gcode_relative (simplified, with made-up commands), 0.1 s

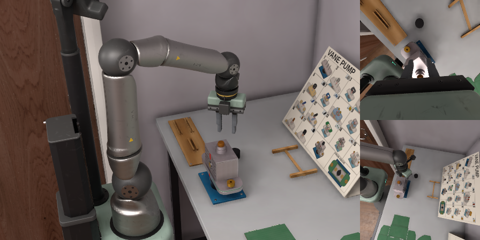R 372 114 1046, 0 0 -100, 85 -52 0, 34. Base. Camera -107 -1229 1993, 20 82 -54, 96 -27 -5

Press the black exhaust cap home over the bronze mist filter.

G91 G1 X10.8 Y14.9 Z-13.4 A-0.2 B-0.2 C0.0 S52.5
